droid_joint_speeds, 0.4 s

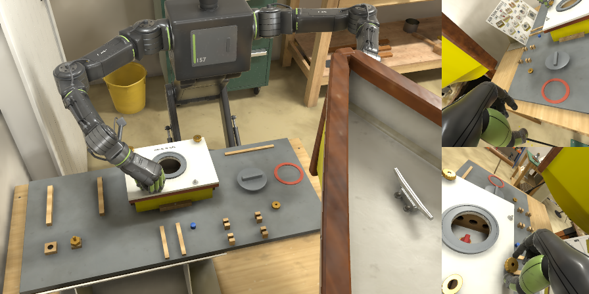R joints 90 56 -90 75 121 -68 -57, 542 -296 134, 0 0 -100, 36 93 0, 18, tips 15 24 124, 15 70 126, 7 43 75, -10 40 66, -22 39 59. L joints 111 68 -106 99 110 -56 -21, 497 295 190, 1 0 -100, -68 73 -1, 22, tips 15 -21 124, 15 -73 125, 7 -43 74, -10 -40 66, -21 -39 60. Torso joints 373. Base. Camera 1373 -308 1095, -69 18 -70, 25 97 1

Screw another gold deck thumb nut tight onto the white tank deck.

[-0.07, -0.42, 0.14, -0.71, 0.14, -0.84, -1.13, 0.90, 0.000, 0.010, 0.000, 0.002, -0.021, 0.000, 0.000, 0.000, 0.000, 0.000, 0.000, 0.000, 0.000, 0.000, 0.000, 0.00, 0.01, 0.00, 0.01, 0.00, 0.00, 0.00, 0.77, 0.000, 0.000, 0.000, 0.000, 0.000, 0.000, 0.000, 0.000, 0.000, 0.000, 0.000, 0.000, 0.000, 0.000, 0.000, 0.002, 0.000, 0.000, 0.000]
